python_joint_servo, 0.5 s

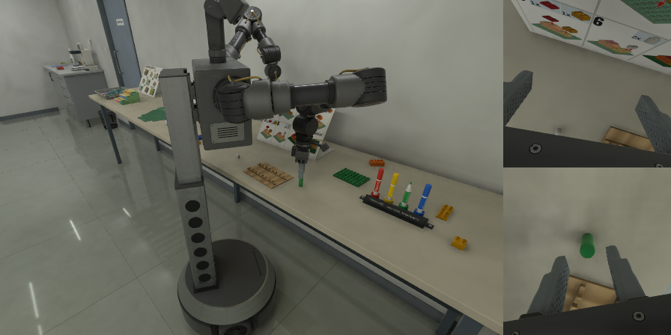R joints 97 17 -116 136 -68 -12 55, 344 -152 67, 0 0 -100, -49 -87 0, 40. L joints 140 37 -147 144 -48 9 -145, 350 299 198, -1 0 -100, 57 -82 0, 110. Torso joints 773. Base. Camera -55 -1015 606, 19 86 -48, 97 -22 -2
right.servo_j([1.698, 0.305, -2.023, 2.379, -1.188, -0.206, 0.953])
right.gripper.move(0.040)
left.servo_j([2.451, 0.637, -2.560, 2.512, -0.832, 0.149, -2.526])
left.gripper.move(0.110)
torso.move(0.773)
base.move(0.000, 0.000, 0.000)

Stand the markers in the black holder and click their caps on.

right.servo_j([1.615, 0.303, -2.056, 2.326, -1.184, -0.285, 0.902])
left.servo_j([2.450, 0.637, -2.560, 2.511, -0.832, 0.150, -2.526])
